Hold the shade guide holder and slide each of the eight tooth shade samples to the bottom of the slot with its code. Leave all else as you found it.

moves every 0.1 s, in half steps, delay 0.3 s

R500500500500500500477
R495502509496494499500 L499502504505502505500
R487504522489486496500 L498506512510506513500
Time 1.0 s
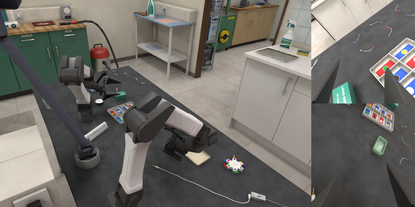C532 R508654430456555571540442570075 L454653531588541524492562422075

R472508544480474489500 L496508527520514525500
R457512567473460482500 L494510541530520538500
R441518579470452474500 L490512554535524547500
R425522580469446470500 L487514561538528551500
R410524574471444468500 L483514565538530551500
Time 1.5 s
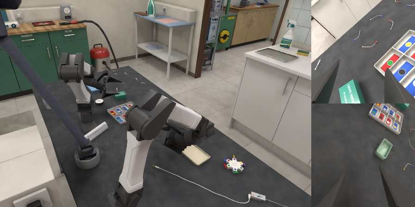C532 R504655437451565558525447581052 L453653536583550523478569431075

R398524565473446466500 L484512567538532551500
R385520557476446463500 L482512571538534551500
R380516548482446460500 L482512571536534549500
R372514535486446460500 L482510573534536550500
R364514524490446457500 L483506575534536550500
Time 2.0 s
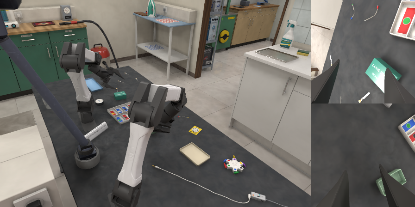C532 R486660454453585524480463591052 L450656550566571526441570460075

R358512513494448456500 L485502579534536552500
R357510505498448458500 L487500579530536552500
R368508497501454464500 L492498582530536552500
R389506490504462469500 L496496583528538553500
R417502488505472477500 L497492577525534549500
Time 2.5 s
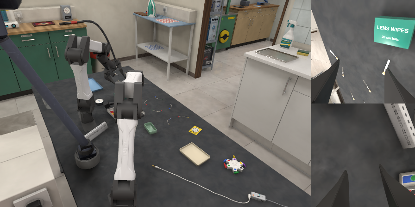C532 R451663461482598501431487571052 L447657571540585535409542502075

R440504489504480483500 L497490565520528542500
R465504493501488490500 L498490545515520530500
L500494530509514523500
L501498518506510515500
hold
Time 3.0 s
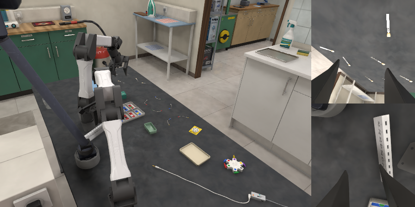C532 R432664461498600503416497554052 L446655588519587545405506529075

hold
R512500484 L502500498500502500477
R532498487493498495500 L518498483498510500500
R563494489493494493500 L539498464498522500500
R603488487492490489500 L572496437498538502500
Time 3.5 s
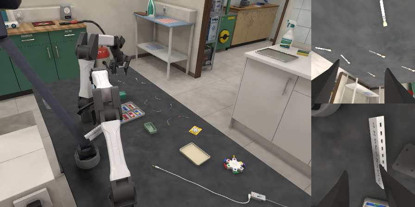C532 R431664461498600504415496553052 L447654590516587546406500533066

R635486482492486487500 L597494415497552505500
R651486470490484485500 L604496396497558507500
R656484459488484486500 L598498383497562507500
R654484447488484488500 L588498372499566506500
R650486436486484488500 L577496363499568506500
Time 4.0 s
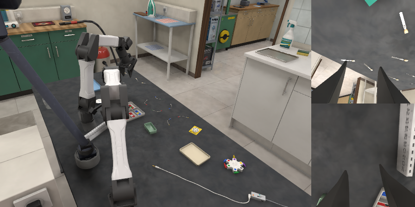C532 R454662460505600501411504546052 L464653576527588538420499560052

R643486425486484490500 L564498355499566506500
R639486417485484492500 L554500347499568508500
R634488410485482494500 L542504346499570508500
R629490402483482494500 L532508348499572506500
R620492394481482497500 L517508352501572506500
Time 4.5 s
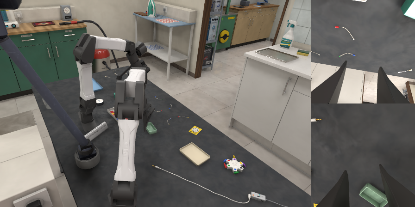C532 R489659445515599491407517534052 L482653544538590520461496592052

R609494389482482499500 L503506356501572506500
R598494379480482501500 L487506358501572506500
R584494370478482501500 L474506362501572506500
R568498371476482503500 L461504370503570506500
R557500366477482507500 L453504371503572506500
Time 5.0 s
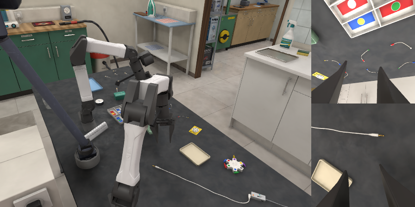C532 R516657420518596479404522517052 L486654510540592497518495598052

R546502356475482512500 L446508377503572506500
R535504351476482514500 L441510387503572504500
R521506368480484513500 L433510399503572504500
R511506393484488512500 L424508408503572504500
R503506425489492510500 L413508420503572504500
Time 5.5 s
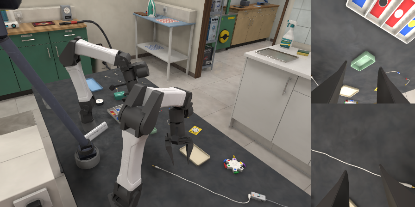C532 R529657387516591462401517499052 L477656480530593479568495573052

R502504447491494507500 L406506427503572504500
R502504471 L400506438503572504500
L397508448503570504500
R502500498 L395510461503570504500
L394512469503572504500
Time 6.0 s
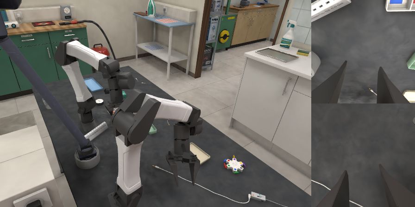C532 R530658370511588455401508491052 L458657461512594468597495524052

L396516481502572502500
L399518488502570502500
L413518497502562502500
L434514502502550502500
L454508505502536502500
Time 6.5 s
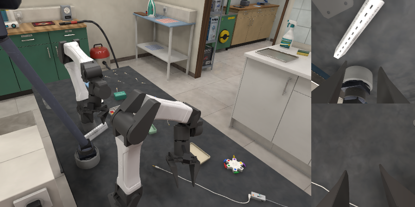C532 R530658369511588455401508492052 L434660453493594468595497468052

L468504505502524502500
L482502505502514502500
hold
hold
hold
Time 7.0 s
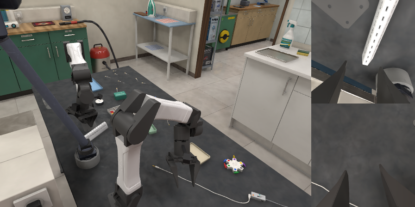C532 R530658369511588455401508492052 L424662453484595472583498445052

L514518500496500499500
L530538496493498495500
L529560494493500495500
L517572493495500497500
L505568495
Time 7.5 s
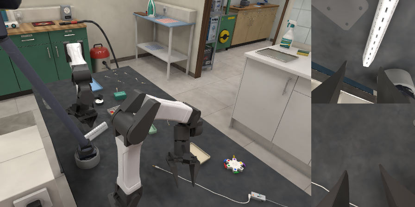C532 R530658369511588455401508492052 L426665453485594471583496444052

L499552496
L500532498
L498518500
L498510502
hold
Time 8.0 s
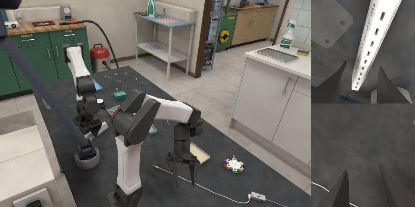C532 R530658369511588455401508492052 L428678452487594469583493445052

hold
hold
L499506504500502502500
L498508502497504505500
hold
L499504506500504502500
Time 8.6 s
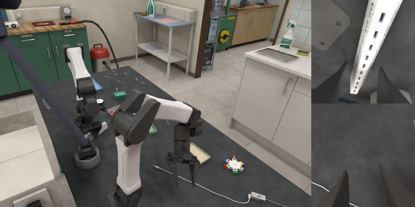C532 R530658369511588455401508492052 L429679451487593467583492445052

hold
L501504508
hold
L501504508504502497463
hold
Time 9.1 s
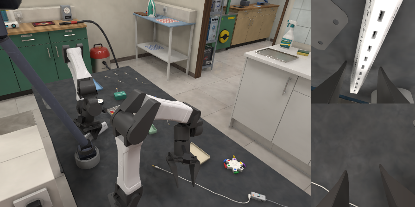C532 R530658369511588455401508492052 L428679451484592464582493444052

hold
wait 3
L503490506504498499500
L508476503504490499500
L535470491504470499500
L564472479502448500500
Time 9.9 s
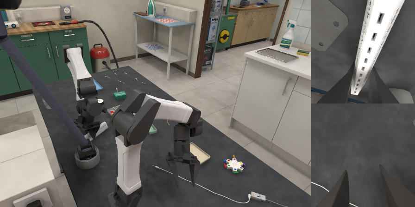C532 R530658369511588455401508492052 L428679451484592465582493444027

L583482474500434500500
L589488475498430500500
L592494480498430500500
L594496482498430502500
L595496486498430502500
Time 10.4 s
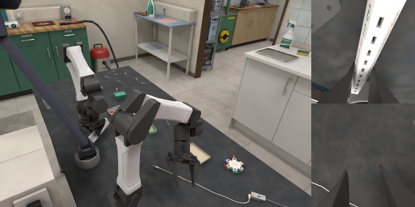C532 R530658369511588455401508492052 L438674449494593464594494468027

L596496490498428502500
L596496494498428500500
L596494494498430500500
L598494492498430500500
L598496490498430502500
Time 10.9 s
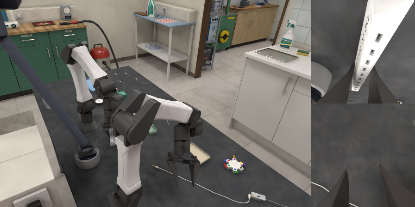C532 R530658369511588455401508492052 L461673445514593466596496529027

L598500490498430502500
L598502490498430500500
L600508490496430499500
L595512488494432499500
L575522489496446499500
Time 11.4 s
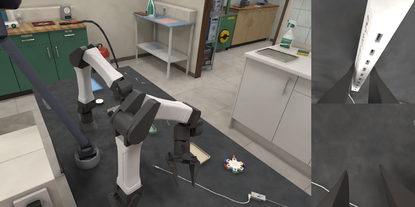C532 R530658369511588455401508492052 L483673444529593477566498575027

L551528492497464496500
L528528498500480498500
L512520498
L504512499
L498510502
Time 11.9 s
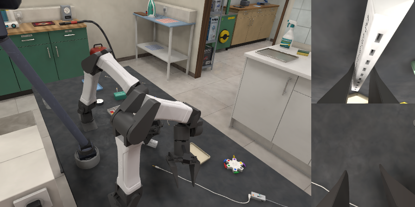C532 R530658369511588455401508492052 L500677442537592489529500596027

hold
hold
L492504501500500498500
L492502499499500494500
L494500501498498486500
L496498501497498482500
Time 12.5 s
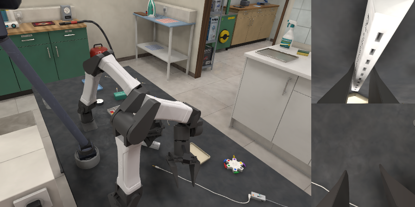C532 R530658369511588455401508492052 L501678441539591488528501596027

L500496500496498484500
L504496497496500488500
hold
hold
hold
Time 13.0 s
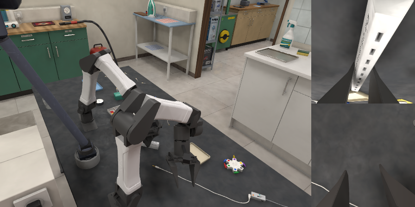C532 R530658369511588455401508492052 L500678441548587486528500596027

L504500499500498498525
L504502499
L504492499
L504478501
L507460505
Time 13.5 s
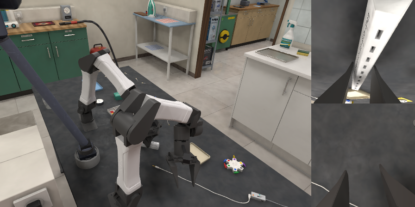C532 R530658369511588455401508492052 L501678441549586486527500596043

R503498504500498500500 L514448516500498500500
R505498521500490500500 L537448549500490502500
R507496547498482500500 L561454588501480504474
R504494584498470500500 L569462613501472504500
R499490615498460498500 L564472622501470504500
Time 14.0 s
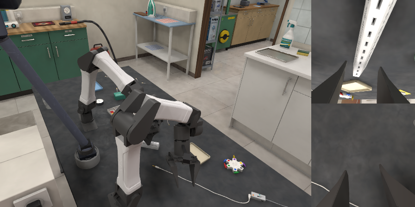C532 R530658370512589455401508491052 L503671442550586486526500597052

R489492631500454498500 L556478635499470504500
R479496636500450500500 L547484645499470504500
R464496630498452500500 L537488646499470504500
R450496629498452500500 L530490647499470504500
R437498620498454498500 L520492649499472504500
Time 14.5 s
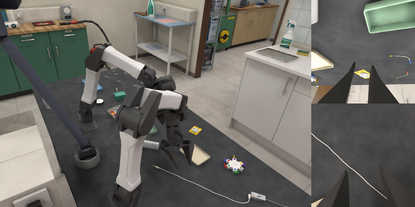C532 R529657394524589461407509464052 L518663470550587497503501600026

R430502613498454498500 L510494652499472504500
R417504607498454498500 L504496655496472503500
R407504598498456500500 L500498652496472503500
R398504588498458500500 L490500651496472503500
R390506581498456500500 L476502655498470502500
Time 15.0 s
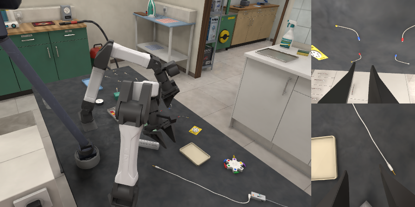C532 R514658426538589474430510430052 L524661509548587509477502597026

R385508567498458498500 L465500651496472503500
R381510558498460498500 L457498648496472503500
R391514544498464498500 L449498647496472503500
R411516529498472498500 L442500644496472501500
R436514517498480498500 L433502635496474501500
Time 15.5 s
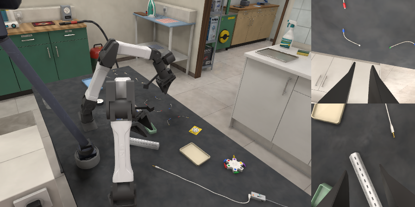C532 R488659444545589488457510410052 L519660545544588518455504589026

R453510511500486500500 L424504628498474500500
R475506506 L410502620498474500500
L400500616496474501500
L393504609496474501500
L390508605496474501500
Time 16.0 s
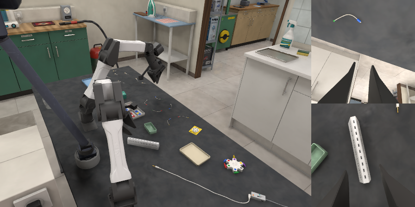C532 R473662448546588495471509405052 L503660576539588527436505577026

L383514598496474499500
L380516590498474498500
L379514582498474498500
L382510578498474498500
L377512571498474498500
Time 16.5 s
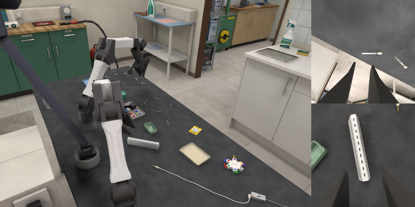C532 R473662449546588495471509405052 L477662601533588533421507561026

L370514563498476498500
L382518552500480498500
L401520543500484498500
L441522525500490498500
L471522510
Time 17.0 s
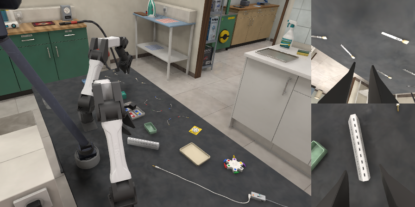C532 R473662449546588495471509405052 L448664617527588539410508543026

L492516503
hold
hold
hold
R503520510500498500500 L502506502505504495500
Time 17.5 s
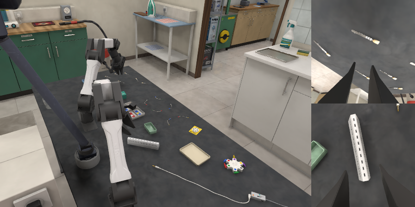C532 R473662449546588495471509405052 L440668620526588540408509539026

R509542517 L505512503509508493500
R506566515 L505516503515512490500
R505580509 L503516504516514488500
R503574504 L502518502518514487500
R502556502 L504518497518514487500
R500534502 L503522495518514487500
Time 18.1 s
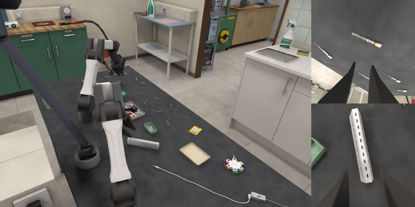C532 R474670451546589495472509405052 L440671620531585543411511544026

R500518502 L501524494517514489500
L501524496511510492500
R502504502 L502520498
L502512500
L500508500
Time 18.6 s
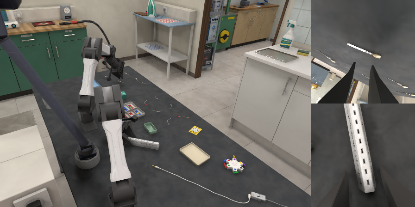C532 R474680451546589495472509405052 L441677619544575549417513554026

L495506493502502500500
L489506483
L487508466
L486510447
L493512436494498503500
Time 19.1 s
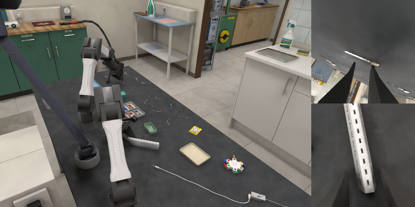C532 R474680451546589495472509405052 L441679618546573550418513556026

L505512435
L513510435
L521508436
L526508442490498499500
L525506452492498501500
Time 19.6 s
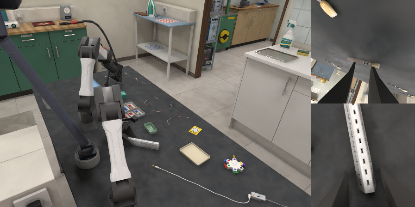C532 R474680451546589495472509405052 L440679611546572552418511557026

L512496474494500515500
L494486499498500531500
L484480514501500536500
L484480516502500530500
L491488509501500518500
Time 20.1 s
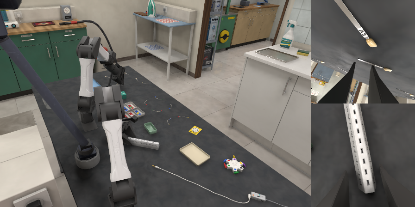C532 R474680451546589495472509405052 L445678601543574551418509556026

hold
hold
hold
R500502502500498500463 L494506501495506495500
L490510501490512489500
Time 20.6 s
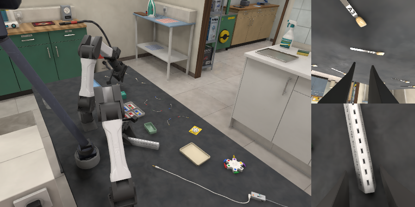C532 R474680451546589495472509405052 L443674604528580553417493556026

L492512501487518482500
L492510501486520476500
L490510503486520472500
L490510501488518473500
L490514501493514481500
